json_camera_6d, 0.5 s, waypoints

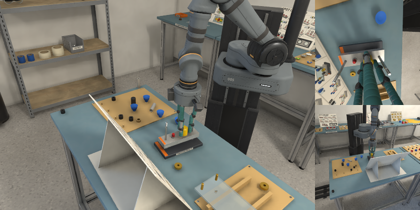R 104 98 983, -2 85 53, 44 -47 76, 36. Base. Camera 678, 2 -84 -54
{"arm": {"position": [0.104, 0.098, 0.983], "rotation": [-0.896, -0.254, 0.365, 0.444, -0.469, 0.763], "gripper": 0.036}, "base": [0.000, 0.000, 0.000]}

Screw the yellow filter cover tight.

{"arm": {"position": [0.104, 0.099, 0.983], "rotation": [-0.377, -0.503, 0.778, 0.926, -0.185, 0.329], "gripper": 0.027}, "base": [0.000, 0.000, 0.000]}
